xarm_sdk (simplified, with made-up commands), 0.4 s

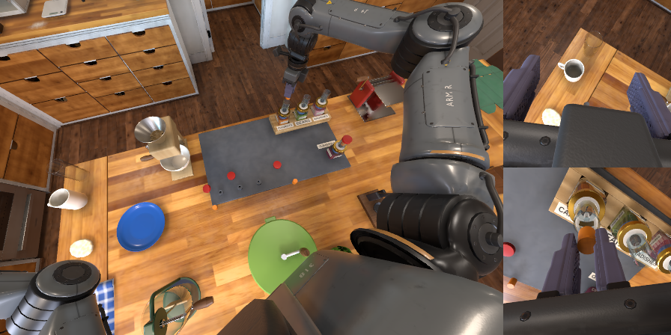R 530 -508 1144, 0 0 -100, 34 -94 0, 19. L 685 472 1423, 71 0 -70, 0 -100 0, 94. Base. Head -39 69. Camera 203 -35 1687, 28 -23 -93, -63 -77 0
right.set_servo_cartesian([530.2, -508.3, 1143.6, 179.9, 0.2, 19.9])
right.set_gripper_position(174)
left.set_servo_cartesian([685.3, 472.3, 1422.7, -179.9, -45.2, 0.1])
left.set_gripper_position(850)
base.move(0.0, 0.0, 0.0)
head.move(-39.3, 68.7)

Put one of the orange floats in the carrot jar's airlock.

right.set_servo_cartesian([530.5, -508.4, 1132.6, 179.9, 0.3, 19.9])
right.set_gripper_position(150)
left.set_servo_cartesian([685.2, 472.2, 1422.9, -179.9, -45.2, 0.1])
base.move(0.0, -0.1, 0.0)
